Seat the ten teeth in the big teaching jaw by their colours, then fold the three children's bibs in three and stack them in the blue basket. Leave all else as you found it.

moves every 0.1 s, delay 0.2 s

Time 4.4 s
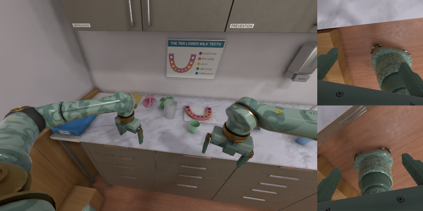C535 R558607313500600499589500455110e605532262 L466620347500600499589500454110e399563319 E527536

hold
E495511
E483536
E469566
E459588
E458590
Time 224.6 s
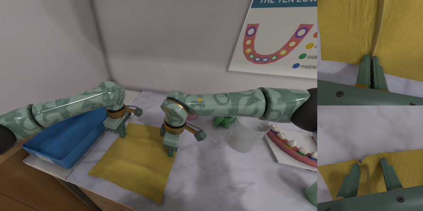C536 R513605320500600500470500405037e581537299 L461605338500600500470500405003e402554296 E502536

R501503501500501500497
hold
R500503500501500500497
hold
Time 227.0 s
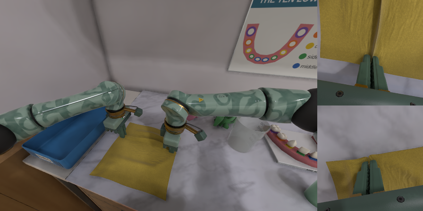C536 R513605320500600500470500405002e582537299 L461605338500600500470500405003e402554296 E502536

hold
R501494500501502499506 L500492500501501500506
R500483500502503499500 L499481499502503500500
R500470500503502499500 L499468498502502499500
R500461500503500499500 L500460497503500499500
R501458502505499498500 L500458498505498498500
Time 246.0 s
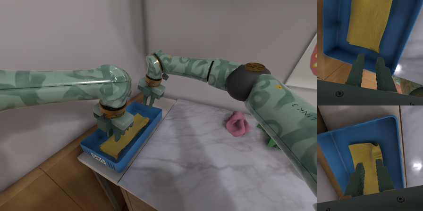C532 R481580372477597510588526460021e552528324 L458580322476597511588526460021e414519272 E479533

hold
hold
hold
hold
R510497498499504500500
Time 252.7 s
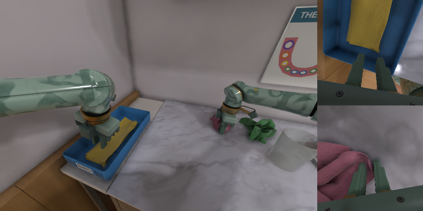C532 R578606359500600500465500406014e619540300 L451580319476597509590526466021e411519265 E475532

R501502499500500500497
hold
R500502498499500500497
hold
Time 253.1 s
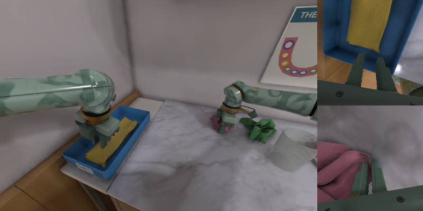C532 R578606359500600501465501406007e619540300 L451580319476597509591526466021e411519265 E475532

R501502499
hold
hold
R501491499500500500497 L505498501501500498503
R500479499 L510496503503500496505
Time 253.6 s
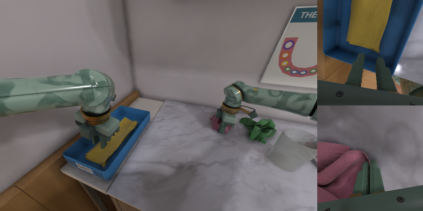C531 R578606359500600500465500406003e619540300 L451580319476597509591526466021e411519265 E475532

R499464499501499500500 L515494504505501493500
R498455498502497500505 L518493504506501491507
R496452498506493499500 L519493504506501491500
R494454499509489499500 L519493504506502491510e495508500
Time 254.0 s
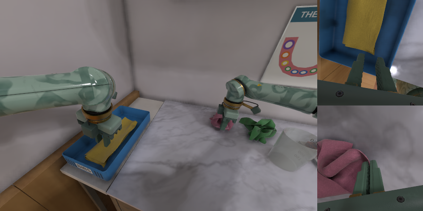C532 R577595359500600502466501406002e620539298 L456578320483598514592521467021e410520265 E475532

R493458498511487499500 L519492504506502491500e496509501
R492463498511487499500 L519492504506501491500
R492465498512487499500 L520493504507501491500
R491466498512486500500 L519493504508501491504
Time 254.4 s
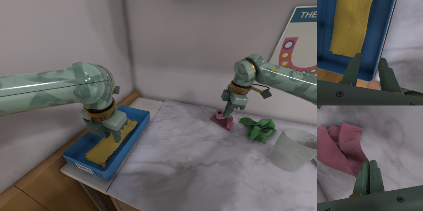C532 R575576358499599515482515403002e622538296 L464575322496597523593511466031e409522265 E475532

R491465498512486500500 L518493503508501492500
R491466498512486499500 L518493503509501493500
R490466498512487500500 L517494502509501493500
R489467497512487501500 L516495502509501494500
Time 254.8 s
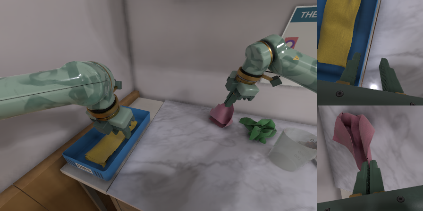C532 R571562358495595532502532405002e623537294 L472572324508594533594504466035e408525265 E475532

R487468497512486502500 L516494501510501494500
R485470498512486503500 L516494501511500495503
R482471498511486505500 L514495501510500495500
R480473497510486506500 L514496500510500496500
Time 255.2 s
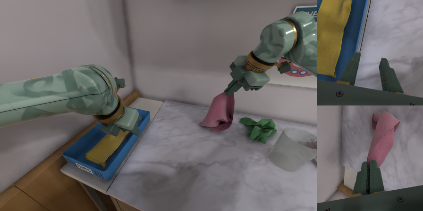C532 R566548357486587547519549415002e623536292 L479570325517587546594501465035e406527265 E475532

R479474496510486507500 L513495500511500496500
R478475496510486508500 L513495500511500496500
R477477496510486509500 L513495500510500496500
R477477497510486509500 L514495500510501496500
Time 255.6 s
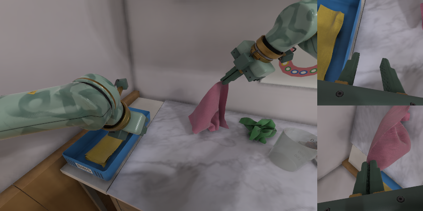C532 R557537356468578554530563428002e624536292 L485568325521578559594500466038e406529265 E475532

R478477496509486509500 L513495500511501496503
R478476495509486508500 L513494499511500496500
R478476495509486508500 L513495499510500496500
R477476495510486509500 L513495500510500496500
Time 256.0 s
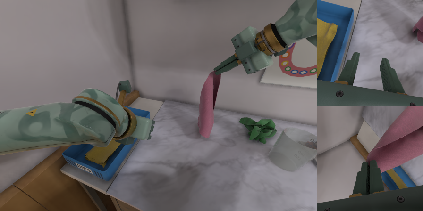C532 R548527354448565555535576445002e624536292 L491566325526566570594500465041e407533267 E475532

R477477495510486509500 L513495500511500496500
R478476495509486509500 L513494499511500496500
R479476495509487509500 L513494499511500496500
R479476494510487509500 L513495499510500496503
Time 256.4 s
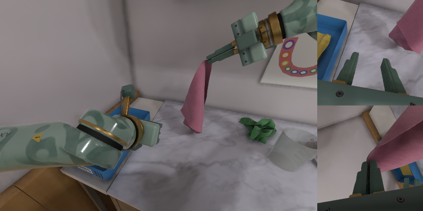C532 R538517352430550551535586463002e623535293 L496564325530553579594500465041e409537268 E475532

R478477494510486508500 L513495499510500496500
R479477494509486508500 L512494499511500497500
R483480494507489507500 L510495499509500497500
R487485495506492505500 L508496499506500497500
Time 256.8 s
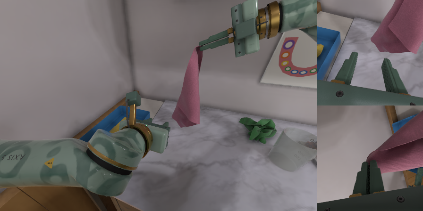C532 R528507350415534541529594482002e621533295 L502562325532539586594500465044e413543271 E475532

R493492497504495503500 L504498499504500499500
L501499499
L500499499500500500500
hold
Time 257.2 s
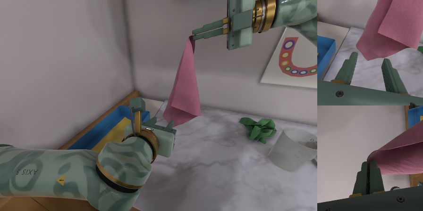C532 R524502349409526533524597491002e620532296 L504561325533531589594500465044e414546271 E475532

hold
hold
hold
L500500500
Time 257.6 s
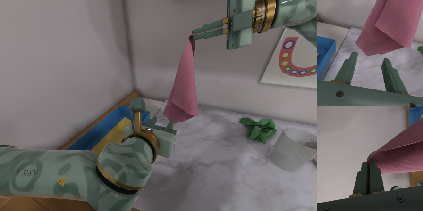C532 R524502349409526534524597491002e620532296 L504561325533531589594500465044e414546271 E475532

R500500499
hold
L500500500
hold
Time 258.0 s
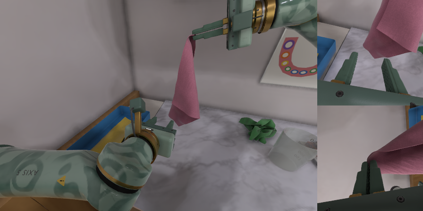C532 R524502349409526534524597491002e620532296 L504561325533531589594500465044e414546271 E475532

hold
hold
hold
hold
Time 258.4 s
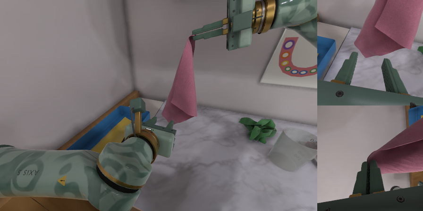C532 R524502349409526534524597491002e620532296 L504561325533531589594500465044e414546271 E475532

hold
hold
hold
hold
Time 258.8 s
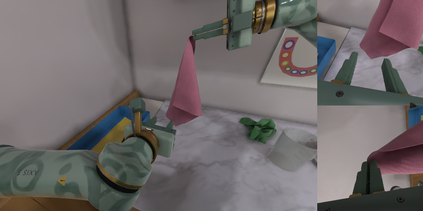C532 R524502349409526534524597491002e620532296 L504561325533531589594500465044e414546271 E475532

hold
hold
hold
hold
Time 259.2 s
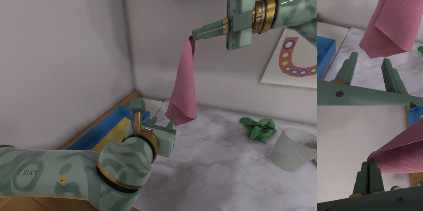C532 R524502349409526534524597491002e620532296 L504561325533531589594500465044e414546271 E475532

hold
hold
hold
hold
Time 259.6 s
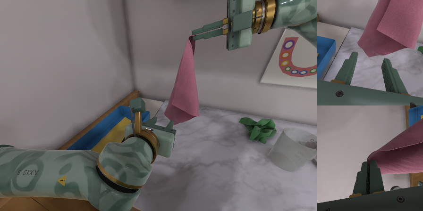C532 R524502349409526534524597491002e620532296 L504561325533531589594500465044e414546271 E475532

hold
hold
hold
hold
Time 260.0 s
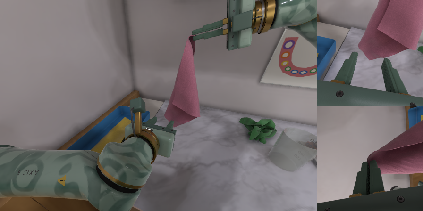C532 R524502349409526534524597491002e620532296 L504561325533531589594500465044e414546271 E475532

hold
hold
hold
hold
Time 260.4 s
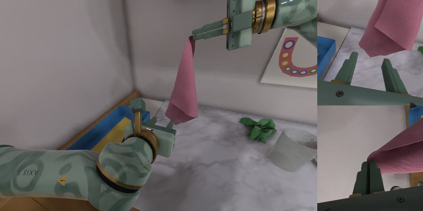C532 R524502349409526534524597491002e620532296 L504561325533531589594500465044e414546271 E475532

hold
hold
hold
hold
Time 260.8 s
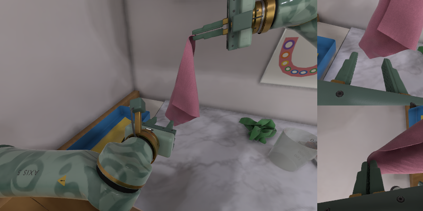C532 R524502349409526534524597491002e620532296 L504561325533531589594500465044e414546271 E475532

hold
hold
hold
hold
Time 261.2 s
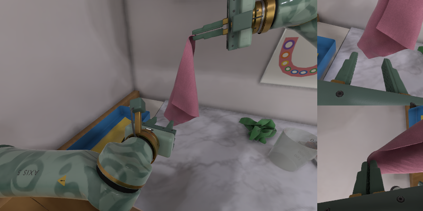C532 R524502349409526534524597491002e620532296 L504561325533531589594500465044e414546271 E475532

hold
hold
hold
hold
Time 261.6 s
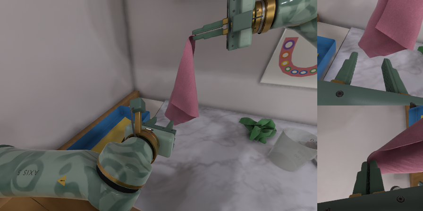C532 R524502349409526534524597491002e620532296 L504561325533531589594500465044e414546271 E475532

hold
hold
hold
hold
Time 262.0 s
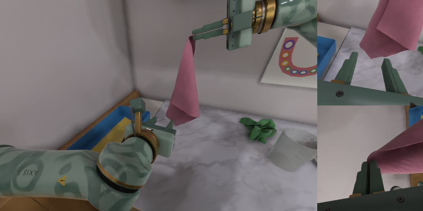C532 R524502349409526534524597491002e620532296 L504561325533531589594500465044e414546271 E475532

hold
hold
hold
hold
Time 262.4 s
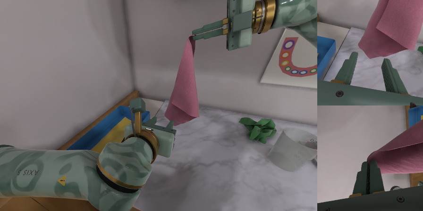C532 R524502349409526534524597491002e620532296 L504561325533531589594500465044e414546271 E475532

hold
hold
hold
R501499498500498500500 L501498499500503500500
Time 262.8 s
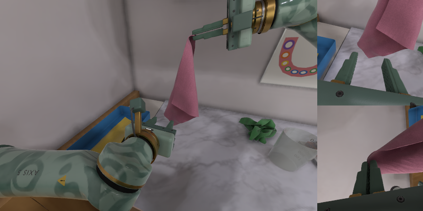C532 R524502349409526534524597491002e620532296 L504561325533531589594500465044e414546271 E475532

R502499497500497500500 L503496499500506501500
R502500496500495500500 L504494499499508502500
R503500495500494500500 L505494498498510502497
R503499494500493500500 L505494498498512501500e488487493
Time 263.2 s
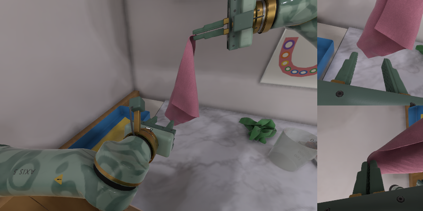C532 R524502348409526531525597492002e620532296 L505560325537531588592500461044e413545271 E475532

R503499493500493500500 L505493499499512501500
R503499494500493500500 L505493498499512502500
R504500494500493500500 L506494498499512502500
R504500494500493500500 L506494498498512502500
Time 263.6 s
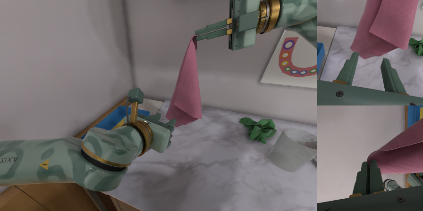C532 R525502346406526523525597494002e620533296 L507558325549534580585501447041e409540268 E475532

R503499494500493500500 L505493498498512502500
R503499494500493500500 L504493498498511502500
R503499494500493500500 L505494497498511501500
R504500494500493500500 L506494497499512501500
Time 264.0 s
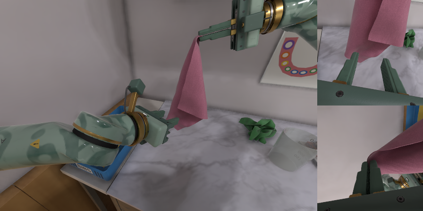C532 R527502344404526512526597497002e620533297 L510555324563538568573502432041e406532266 E475532

R504500494500492500500 L505494497499512502500
R504499494500492500500 L505493497498512502500
R504499493500493500500 L505493497498512502497
R504499493501493500500 L504493497499512502500
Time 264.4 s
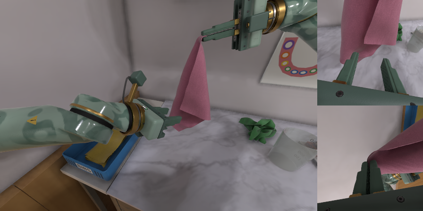C532 R529502342403526502526597499002e619533297 L512553324571540557562502421041e406526264 E475532

R504499494501493500500 L504493498499511502500
R503500494500493500500 L504493499499511502500
R503500495500493500500 L504494497498512501500
R504499494500493500500 L504494497498512501500
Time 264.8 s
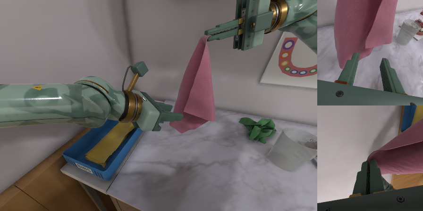C531 R530502339404526491526597503002e618532299 L513550323579544542546502411038e408519263 E475532

R504499494500493500500 L504493496499512502500
R503499495500494500500 L504494497499510502500
R502500496500496500500 L503496497499507501500
R501500497500498500500 L501498498499504500500
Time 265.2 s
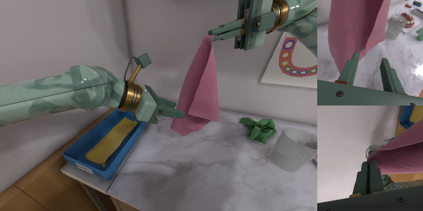C532 R532502337405526481525597505002e617532300 L515547322584547527530501405038e409530267 E475532

R501499498
hold
hold
hold
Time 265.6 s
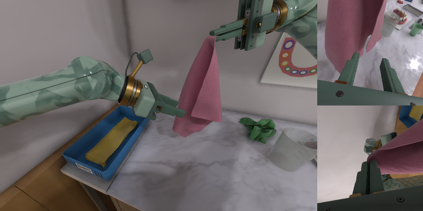C532 R533502336406526479525597505002e617532300 L516546322585547522525500403038e410531268 E475532

hold
hold
hold
hold
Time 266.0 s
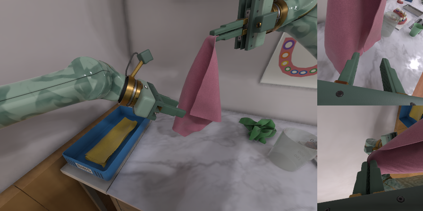C532 R533502336406526479525597505002e617532300 L516546322585547522525500403038e410531268 E475532

hold
hold
hold
hold
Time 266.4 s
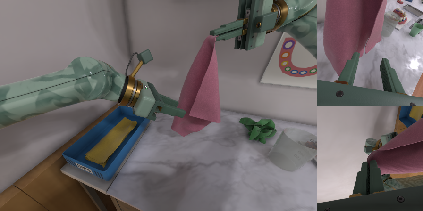C532 R533502336406526479525597505002e617532300 L516546322585547522525500403038e410531268 E475532

hold
hold
hold
hold
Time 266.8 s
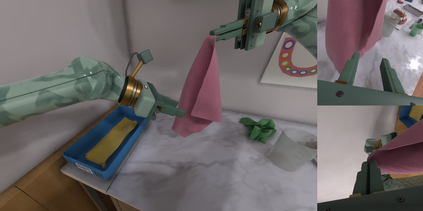C532 R533502336406526479525597505002e617532300 L516546322585547522525500403038e410531268 E475532

hold
hold
hold
hold
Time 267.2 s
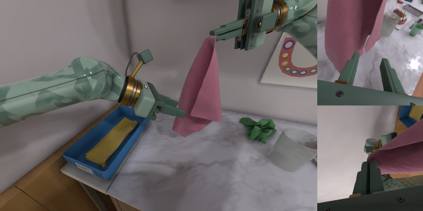C532 R533502336406526479525597505002e617532300 L516546322585547522525500403038e410531268 E475532

hold
hold
hold
hold
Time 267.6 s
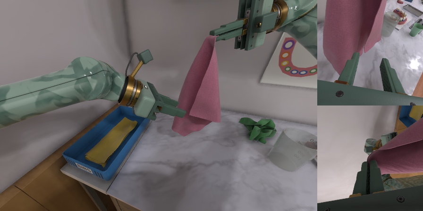C532 R533502336406526479525597505002e617532300 L516546322585547522525500403038e410531268 E475532

hold
hold
hold
hold
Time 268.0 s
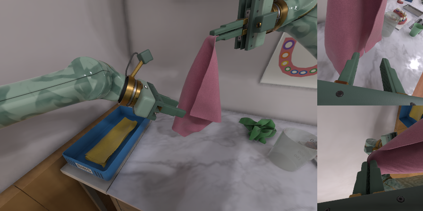C532 R533502336406526479525597505002e617532300 L516546322585547522525500403038e410531268 E475532

hold
L505502501
L510504502
L515507503e512498506
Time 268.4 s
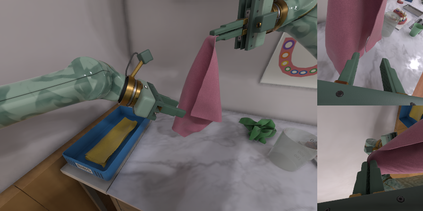C532 R533502336406526479525597505002e617532300 L516547322585547522525500403038e411531269 E475532

L518509504
L520510505
L519510505
L516508504
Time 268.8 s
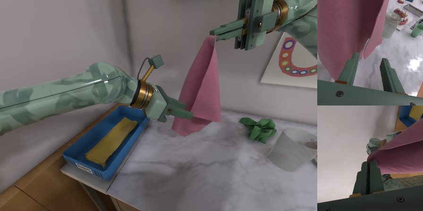C532 R533502336406526479525597505002e617532300 L524550324585547522525500403038e417532272 E475532

L512505502
L506502501
hold
L500500499
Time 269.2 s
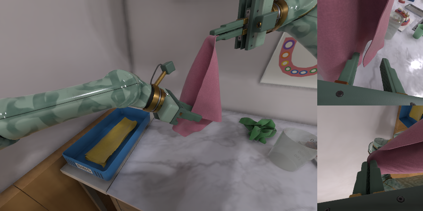C532 R533502336406526479525597505002e617532300 L529553325585547522525500403038e421533274 E475532

hold
hold
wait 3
L500499499501500500496
hold
